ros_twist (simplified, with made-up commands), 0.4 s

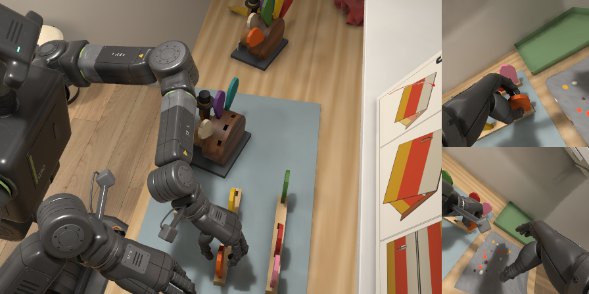R 465 -303 292, 0 0 -100, 100 0 0, 96, tips 15 -12 123, 21 106 124, 4 106 125, -13 107 122, -28 104 102. L 548 -155 126, 0 -16 -99, -100 -1 1, 30, tips 15 -25 124, 23 -69 125, 6 -69 125, -10 -40 66, -21 -39 60. Base. Camera 634 -600 1073, -12 61 -78, 98 19 0

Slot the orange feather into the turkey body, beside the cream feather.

right_twist: {linear: {x: 0.000, y: 0.001, z: 0.000}, angular: {x: 0.00, y: 0.00, z: 0.00}}
right_gripper: {position: 0.096}
right_thumb: {thumb_x: 0.000, thumb_y: 0.000, thumb_z: 0.000}
right_index: {index_x: 0.000, index_y: 0.000, index_z: 0.000}
right_middle: {middle_x: 0.000, middle_y: 0.000, middle_z: 0.000}
right_ring: {ring_x: 0.000, ring_y: 0.000, ring_z: 0.000}
right_little: {little_x: 0.000, little_y: 0.000, little_z: 0.000}
left_twist: {linear: {x: -0.001, y: -0.002, z: -0.025}, angular: {x: 0.00, y: 0.00, z: 0.00}}
left_gripper: {position: 0.030}
left_thumb: {thumb_x: 0.000, thumb_y: 0.000, thumb_z: 0.000}
left_index: {index_x: 0.000, index_y: 0.000, index_z: 0.000}
left_middle: {middle_x: 0.000, middle_y: 0.000, middle_z: 0.000}
left_ring: {ring_x: 0.000, ring_y: 0.000, ring_z: 0.000}
left_little: {little_x: 0.000, little_y: 0.000, little_z: 0.000}
cmd_vel: {linear: {x: 0.000, y: 0.000}, angular: {z: 0.000}}
